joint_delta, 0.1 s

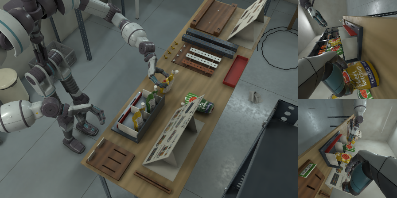R joints 16 70 -26 132 33 -30 -35, 577 -266 196, 84 -14 -52, 17 99 1, 34, tips 21 31 153, 30 85 154, 5 85 154. L joints 19 47 -25 105 71 -21 -98, 712 255 86, 92 3 -40, -6 100 -7, 50, tips 20 -24 154, 29 -94 155, 6 -95 154. Torso joints 564. Base. Camera 1216 -812 1499, -30 51 -81, 87 50 -1

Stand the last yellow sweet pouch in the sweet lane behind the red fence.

R501500500501500499500501t500499500i500499500m500499500 L494505500503508511490486t502494499i500506500m500501500 B500500500
